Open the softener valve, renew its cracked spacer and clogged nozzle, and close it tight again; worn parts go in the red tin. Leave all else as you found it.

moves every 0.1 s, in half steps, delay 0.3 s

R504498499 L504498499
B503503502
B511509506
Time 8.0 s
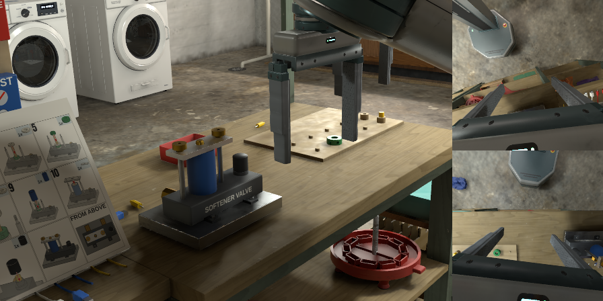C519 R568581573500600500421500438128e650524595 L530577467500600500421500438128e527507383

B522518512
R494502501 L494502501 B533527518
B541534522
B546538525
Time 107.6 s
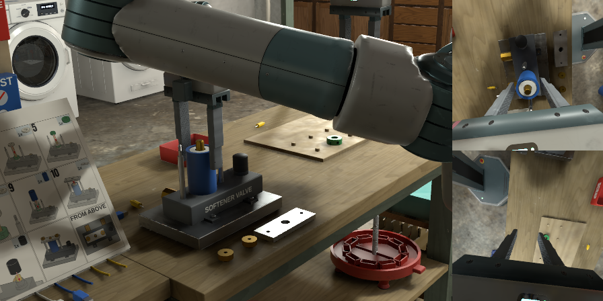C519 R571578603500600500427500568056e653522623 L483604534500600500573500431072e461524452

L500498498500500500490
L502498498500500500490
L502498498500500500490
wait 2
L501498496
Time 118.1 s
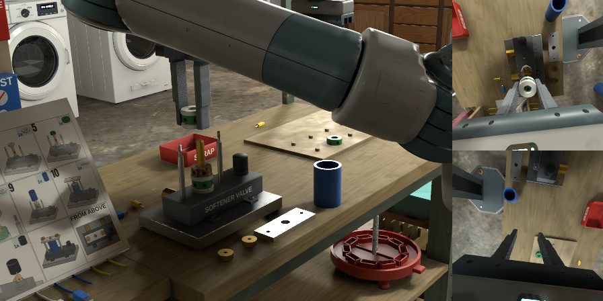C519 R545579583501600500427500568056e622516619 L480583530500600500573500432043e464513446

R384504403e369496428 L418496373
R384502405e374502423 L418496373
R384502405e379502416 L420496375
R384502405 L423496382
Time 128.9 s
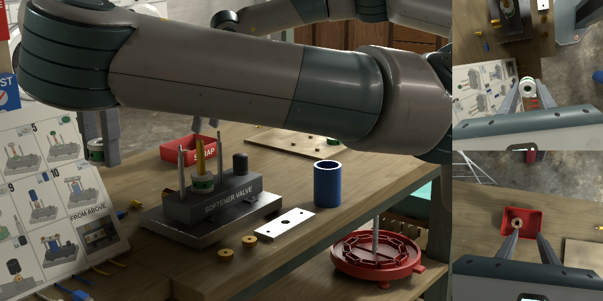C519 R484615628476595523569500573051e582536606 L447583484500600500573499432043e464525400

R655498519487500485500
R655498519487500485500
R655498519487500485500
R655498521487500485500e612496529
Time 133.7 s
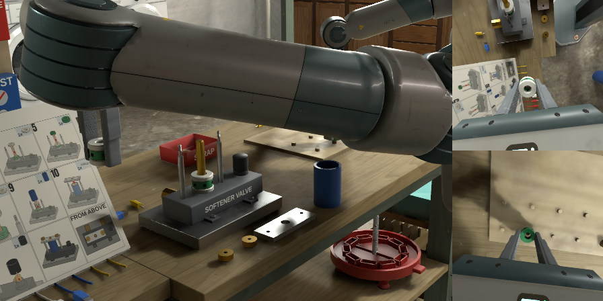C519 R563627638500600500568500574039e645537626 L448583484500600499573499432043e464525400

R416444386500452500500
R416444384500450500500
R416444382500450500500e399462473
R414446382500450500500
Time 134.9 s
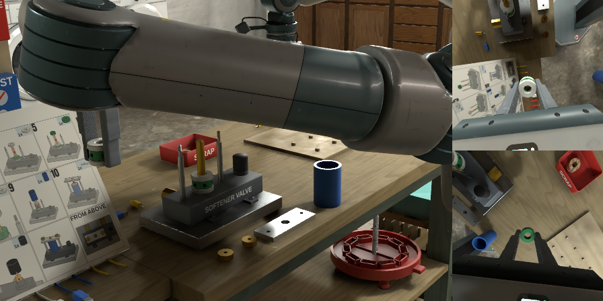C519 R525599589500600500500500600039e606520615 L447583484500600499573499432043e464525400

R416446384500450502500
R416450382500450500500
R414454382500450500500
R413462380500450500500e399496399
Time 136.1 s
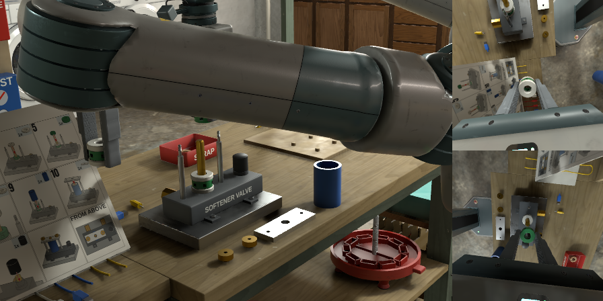C519 R485584536501600500429500571039e560516577 L447583483500600500573499432043e464525400

hold
hold
hold
hold
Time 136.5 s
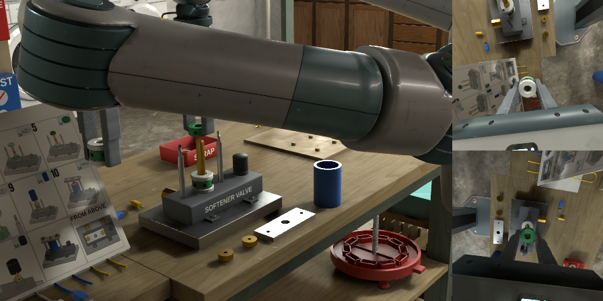C519 R483588534500600500427500569039e558519575 L447583484500600499573499432043e464525401

R504508501
R506518501
R504528501
R504534501
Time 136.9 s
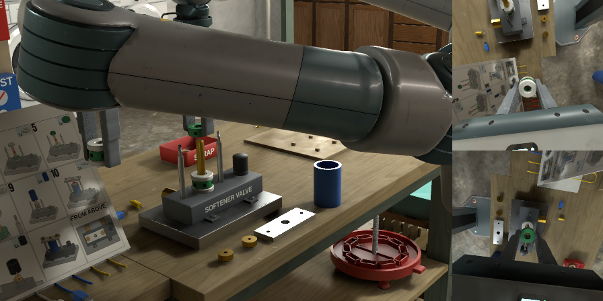C519 R483588534500600500427500569039e558519575 L447583483500600500573499432043e464525400

R504548501
R504562501
R502574500
R502574500
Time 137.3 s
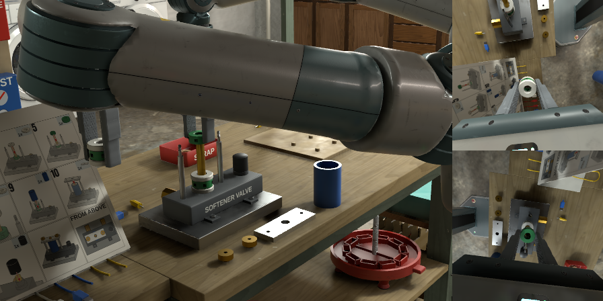C519 R483593534500600500427500569039e557521576 L447583483500600499573499432043e464525400

R502564498
R502546498
R504526499
R502512498500500500515
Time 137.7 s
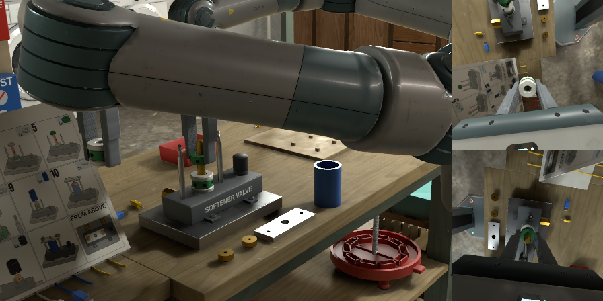C519 R483604534500600500427500569039e556526577 L447583484500600499573499432043e464525400

hold
hold
hold
hold
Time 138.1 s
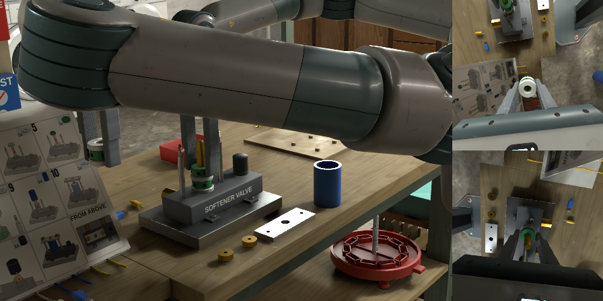C519 R483609534500600500427500569054e556530578 L447583484500600499573499432043e464525400

hold
hold
R504498501
R506498503
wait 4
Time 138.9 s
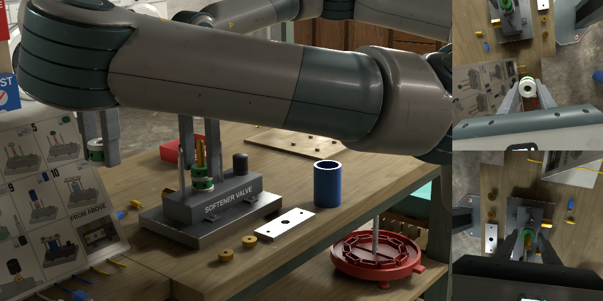C519 R483609534500600500427500569054e556530577 L447583483500600500573499432043e464525400

R504478501
R504454501
R502416500
R504388501
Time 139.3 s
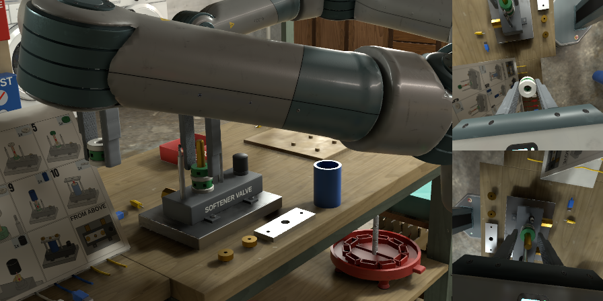C519 R483609534500600500427500569054e556530578 L447583483500600499573499432043e464525400

R513370507
R527372519
R555402541e548442536
R583440565e571458568
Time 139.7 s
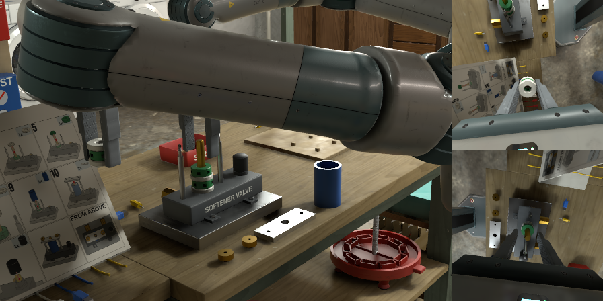C519 R483597534500600500427500569054e557525577 L447583484500600499573499432043e464525400

R604470585e586474592
R615486593e597486600
R616492595e602494597
R619494594498500498478e607496591
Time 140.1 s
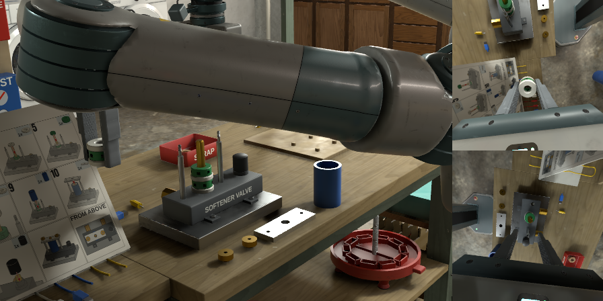C519 R491582541500600500427499569054e564515582 L447583483500600500573499432043e464525400

R619494594e610500586
R619494594
R619494594
R618496596
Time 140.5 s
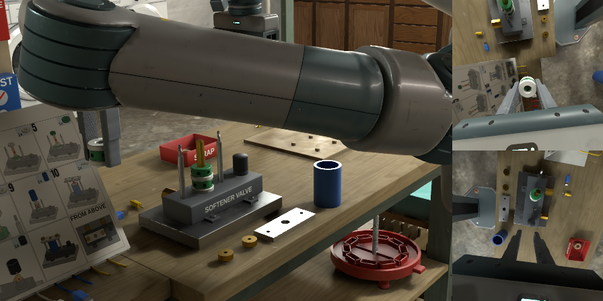C519 R509581555499600500427499569032e580512597 L447583484500600499573499432043e464525400

R618496596
R618496596
R617494593e629518551
R617494593e630516543
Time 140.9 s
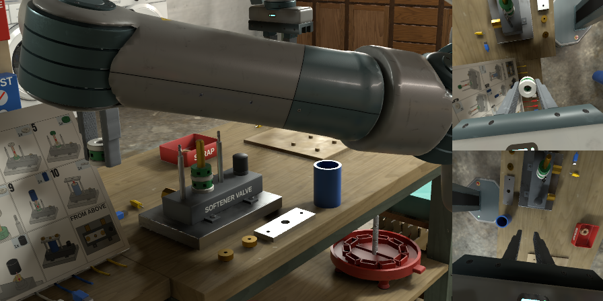C519 R526580570500600500427500569032e599513610 L447583484500600500573499432043e464525400

R617494593e630518535
R612496588e625524530
R591506570e598524521
R566514549 L506496503
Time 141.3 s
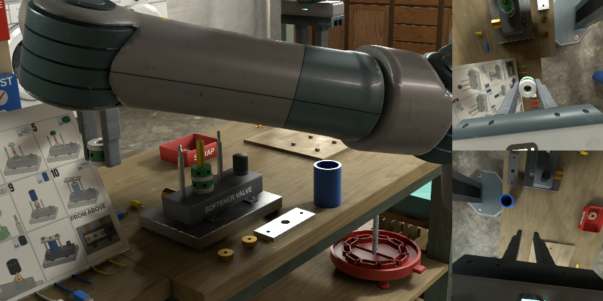C519 R544580584500600499427500569032e620516618 L447583484500600500573499432043e464525400

R538516527 L515498517
L526496535
L547496566e491474559
L564492592
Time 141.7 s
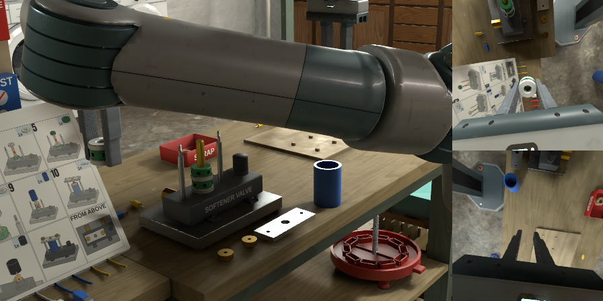C519 R558581595500600499427500569032e638519622 L448583484500600499573499432043e464525400

L579490611
L585490620
L589492623e495464621
L589492623e501466626
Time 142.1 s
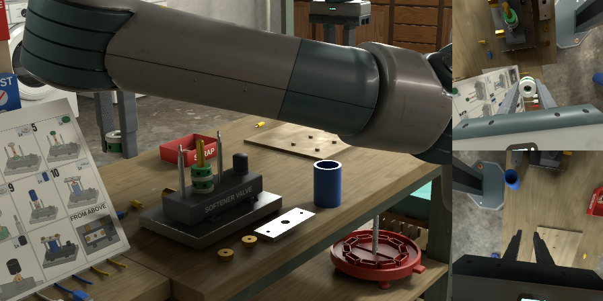C519 R559582596500600500427501569032e640520622 L454583494500600499573499432043e462522407

L589492623e506466627
L589494621e512472630
L584506616
L576522604
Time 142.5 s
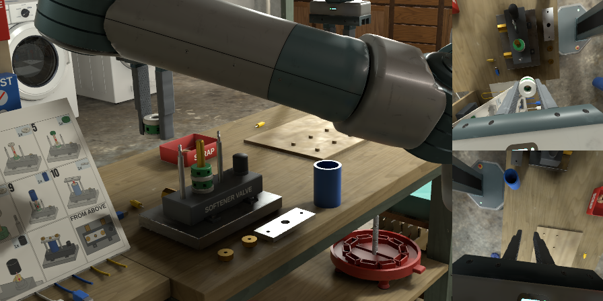C519 R559582596500600500427501569032e640520622 L468582513500600499573499432043e462516426

L555538576
L534546545
L517536517
hold
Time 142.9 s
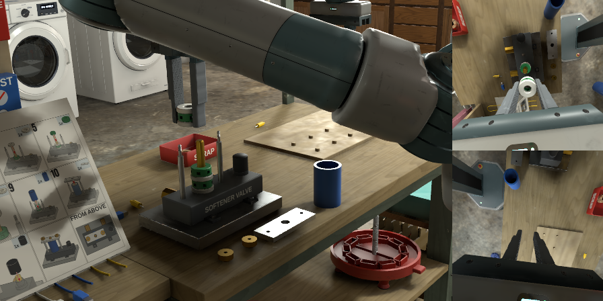C519 R559582596500600500427501569032e640520622 L480583530500600499573499432043e464512445

hold
hold
hold
hold
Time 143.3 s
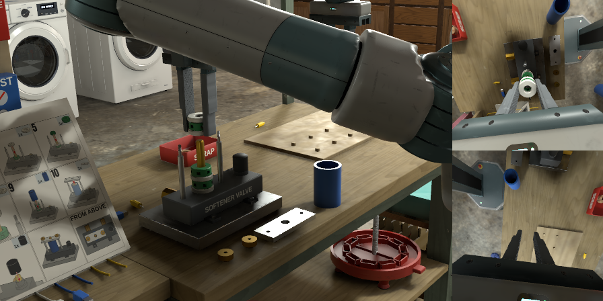C519 R559582596500600500427501569032e640520622 L484589534500600499573499432043e464515452

R500498498
L500498498
R499498496 L499498496
R499498496
R499498496 L499500496
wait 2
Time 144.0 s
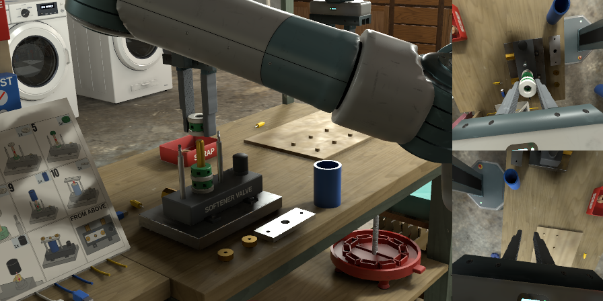C519 R559582596500600500427501569032e640520622 L484589534500600499573499432043e464515452

hold
L500506498502500500500
L499516496
L499524496
L498528498
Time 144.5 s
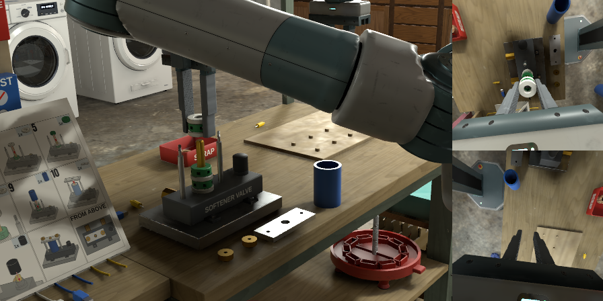C519 R559582596500600500427501569032e639520622 L483589534500600499573499432043e464515451

L500536498e495516505
L502546498e494520509
L503556496
L500558498
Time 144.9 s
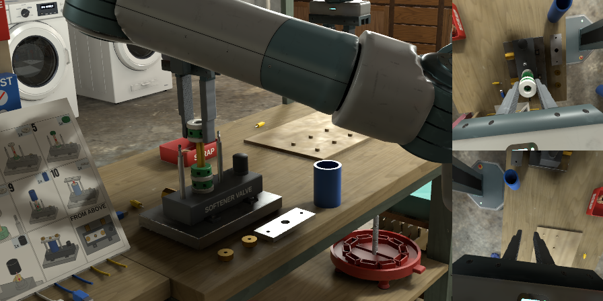C519 R559582596500600500427501569032e639520622 L483592534500600500573500432043e463517451

L500550498
L500538498
hold
L501510496500500500515
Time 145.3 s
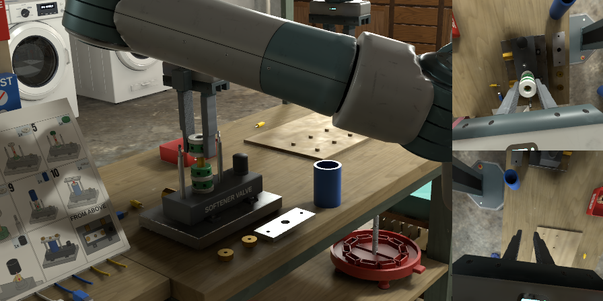C519 R559582596500600500427501569032e639520622 L483600534500600500573500432043e462520452

hold
hold
hold
hold
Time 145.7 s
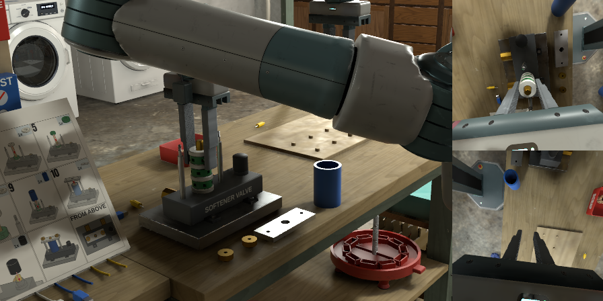C519 R559582596500600499427501569032e639520622 L483605534500600500573500432057e461523452

L502498498
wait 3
L500478498
L500454498
L500416498
L502390498500504500500e517446495
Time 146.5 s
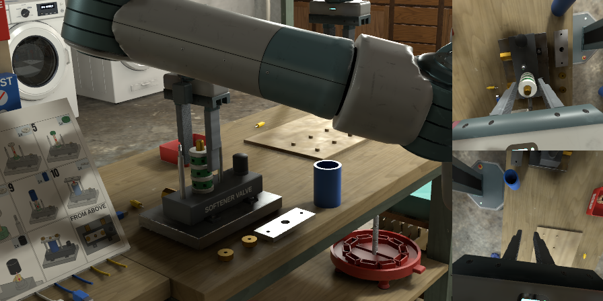C519 R559582596500600500427501569032e639520622 L483605534500600500573500432058e461523452

L509382506502524500500
L516394513500550500500
L525428521500578500500
L527460528500600500488
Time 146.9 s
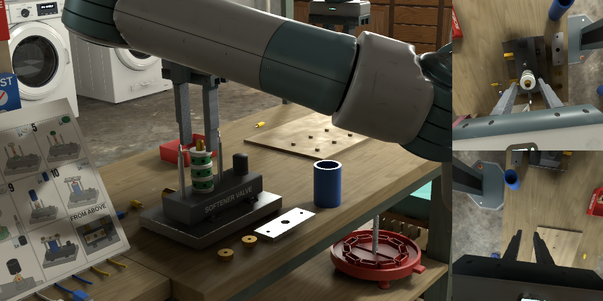C519 R559582596500600500427501569032e639520622 L483593534500600500572500431058e462519451

L531484530500614500500e504514542
L533496533500620500500e504518543
L533498533500622500500
L535498531500624500500
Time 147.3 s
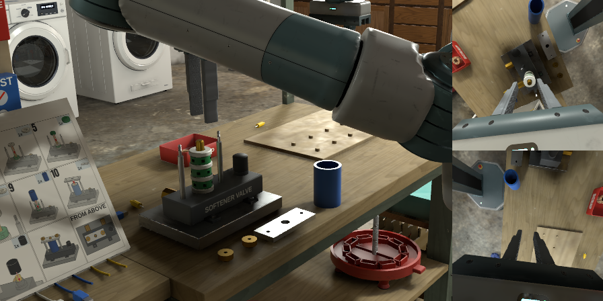C519 R559582596500600500427501569032e639520622 L486582537500600500539500408046e465514453

L534498533500624500500
L534498533502624500500
L533500533502622500500e508522546
L533500533502622500500
